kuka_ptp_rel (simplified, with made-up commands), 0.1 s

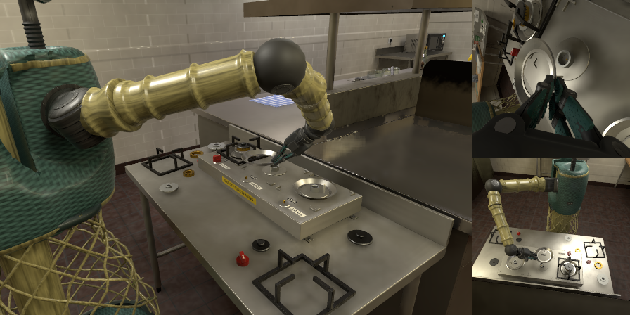R joints 119 54 34 92 -21 -62 -18, 716 -333 978, -19 67 -72, 19 -69 -70, 5. Torso joints 708. Base. Camera -172 -1105 1475, 60 70 -38, 75 -66 -3

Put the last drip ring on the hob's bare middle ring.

PTP_REL {A1 -1.37, A2 -1.10, A3 0.60, A4 -2.84, A5 0.90, A6 -1.30, A7 -1.03}
GRIP(0.0)
